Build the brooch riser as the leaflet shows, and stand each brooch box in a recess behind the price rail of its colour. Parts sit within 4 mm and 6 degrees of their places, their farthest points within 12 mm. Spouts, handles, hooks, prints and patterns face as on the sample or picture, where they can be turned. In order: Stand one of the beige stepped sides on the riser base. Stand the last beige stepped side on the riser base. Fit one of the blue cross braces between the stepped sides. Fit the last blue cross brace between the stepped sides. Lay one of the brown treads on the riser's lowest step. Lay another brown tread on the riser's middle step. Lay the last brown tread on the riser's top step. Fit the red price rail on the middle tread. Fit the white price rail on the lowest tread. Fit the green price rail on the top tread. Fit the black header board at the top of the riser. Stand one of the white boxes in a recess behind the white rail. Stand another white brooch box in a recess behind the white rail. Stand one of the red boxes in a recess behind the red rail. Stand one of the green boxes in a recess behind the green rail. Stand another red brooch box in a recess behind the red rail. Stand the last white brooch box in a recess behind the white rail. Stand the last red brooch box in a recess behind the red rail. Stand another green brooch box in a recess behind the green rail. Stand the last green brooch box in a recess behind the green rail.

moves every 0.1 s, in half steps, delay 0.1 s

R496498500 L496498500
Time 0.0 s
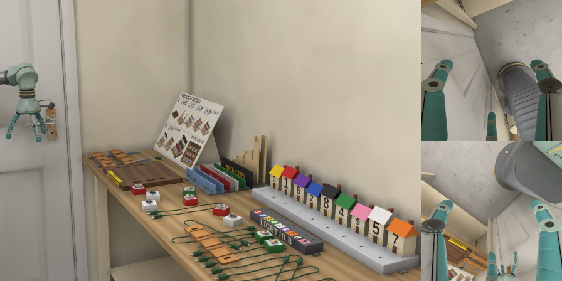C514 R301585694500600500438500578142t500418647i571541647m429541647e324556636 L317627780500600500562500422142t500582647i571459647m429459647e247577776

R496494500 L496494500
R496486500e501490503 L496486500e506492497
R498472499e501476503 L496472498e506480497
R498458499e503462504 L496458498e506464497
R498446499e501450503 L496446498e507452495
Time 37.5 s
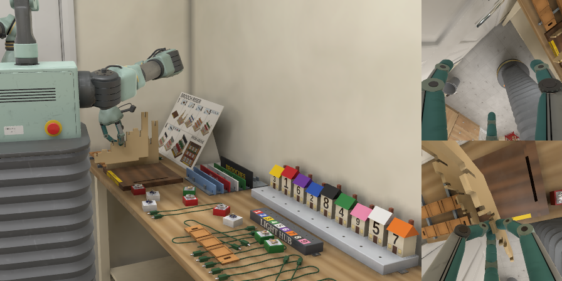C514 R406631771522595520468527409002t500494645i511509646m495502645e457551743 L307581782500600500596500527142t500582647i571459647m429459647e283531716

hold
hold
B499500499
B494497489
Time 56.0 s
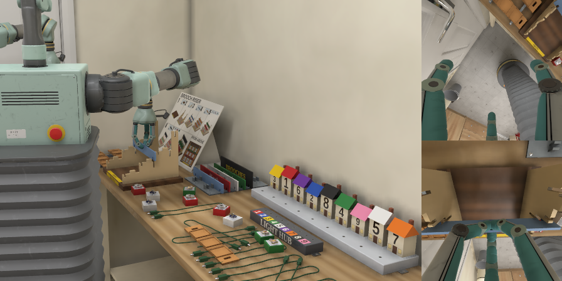C514 R431636775498600496491496400000t500493644i505501645m491505646e473559722 L339581778500600500599500511142t500582647i571459647m429459647e305532717

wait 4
R499498497
R498502499500502500500
R498504499
R496508498
R497510496
R497516496
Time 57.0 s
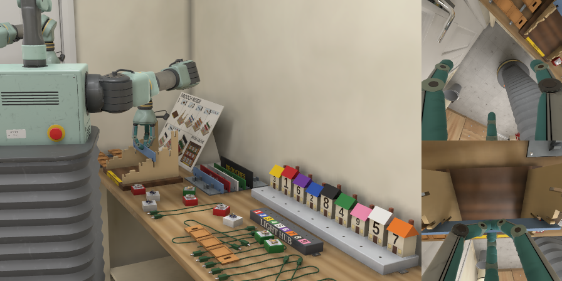C514 R431637776497600496490496401000t500493644i505501645m491505646e472559722 L339581778500600500599500511142t500582647i571459647m429459647e305532717

R499518497
R499518497
R499516497
R497512496
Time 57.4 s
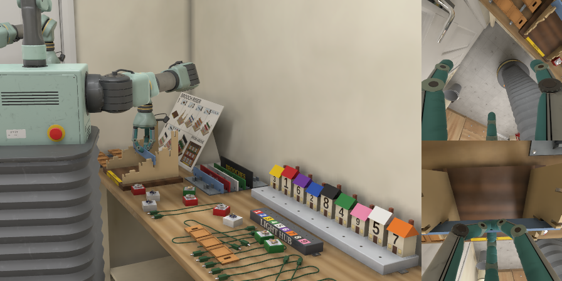C514 R431640776498600496490496401000t500493644i505501645m491505646e472561722 L339581778500600500599500511142t500582647i571459647m429459647e305532717

R497508496
hold
hold
hold
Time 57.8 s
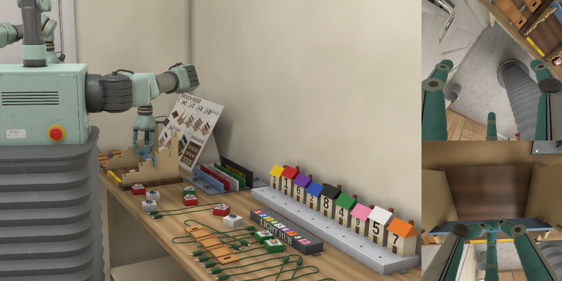C514 R430642776498600496490496401000t500493644i505501645m491505646e472562722 L339581778500600500599500511142t500582647i571459647m429459647e305532717

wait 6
R499500497
R499502497
R499506497
R497508496
R497510496
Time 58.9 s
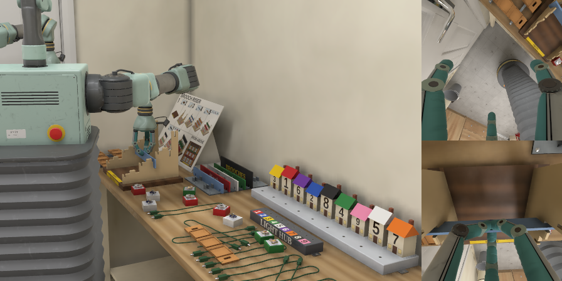C514 R431643776497600496490496401000t500493644i505501645m491506646e472563722 L339581778500600500599500511142t500582647i571459647m429459647e305532717

R497512496
R498512495
R499512493
R500510491
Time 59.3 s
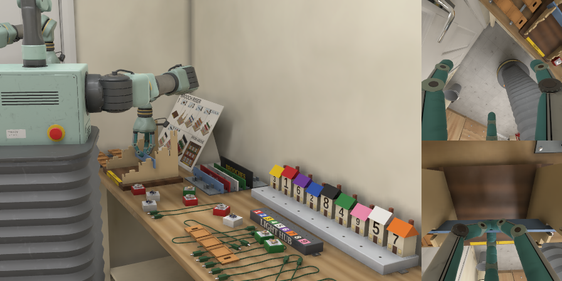C514 R430645776497600497490497401000t500492644i505500645m491505646e471564723 L339582779500600500599500511142t500582647i571459647m429459647e305532717

hold
R499502497
hold
hold
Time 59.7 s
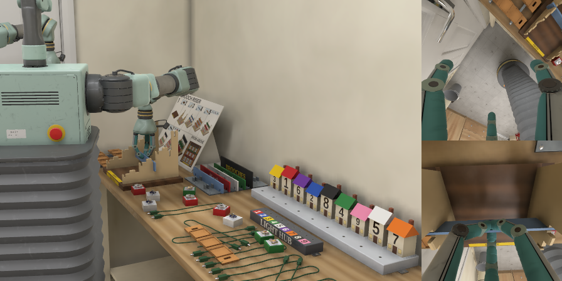C514 R431646776497600497490496401000t500493644i505501645m491505646e472565723 L339581778500600500599500511142t500582647i571459647m429459647e305531717

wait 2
Rt500513493i483491488m519489488
Rt500499500i499500500m501500500
Rt500499500i501501500m499501500
Rt500498500i502501500m498501500
Rt500497499i503502499m498501499
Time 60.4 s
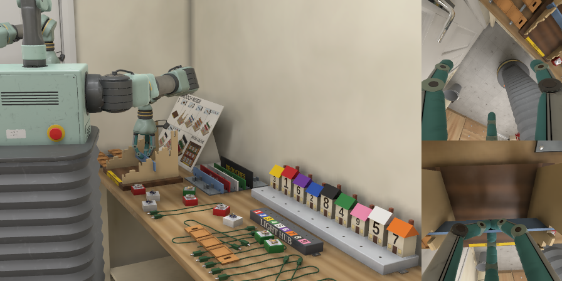C514 R431646776497600496490496401004t500490645i507501646m489506647e472565723 L339581778500600500599500511142t500582647i571459647m429459647e305532717

R497496496t500496500i507505500m496502499
Rt500495501i507506501m496502500
Rt500496501m497502500
Rt500496501i503503501
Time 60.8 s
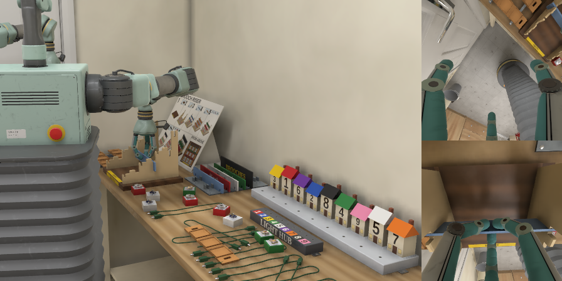C514 R431647775498600496490496401014t500486645i512505645m485508646e472565723 L339581778500600500599500511142t500582647i571459647m429459647e305532717

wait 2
Rt500499501
hold
R497494496
R497486496
R499474497
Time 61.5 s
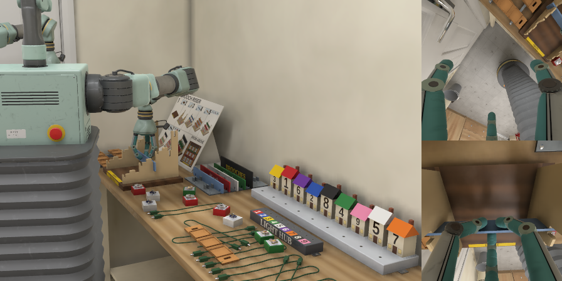C514 R431646775497600496490496401020t500482647i515508646m484509646e472565723 L339581778500600500599500511142t500582647i571459647m429459647e305532717

R499456497
R499434493
R501422480
R504424462
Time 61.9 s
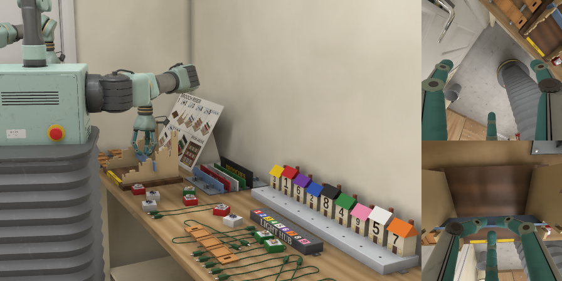C514 R431641775497600496490496401020t500482647i515508646m484509646e472562722 L339581778500600500599500511142t500582647i571459647m429459647e305532717

R511442436501500498500
R519464408
R524486384502500496500
R526498372
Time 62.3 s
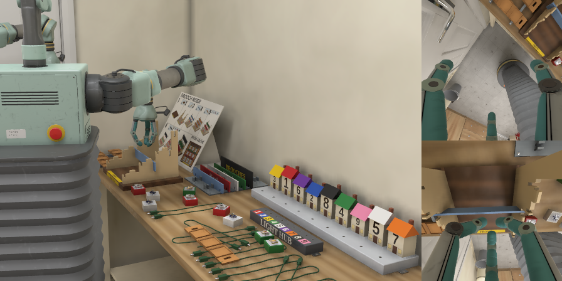C514 R432631767498600497490497401020t500482647i515508646m484509646e480555717 L339581778500600500599500511142t500582647i571459647m429459647e305531717

R527506365502500496500
R527508365
R532508374500498496500
R541508391500498496500
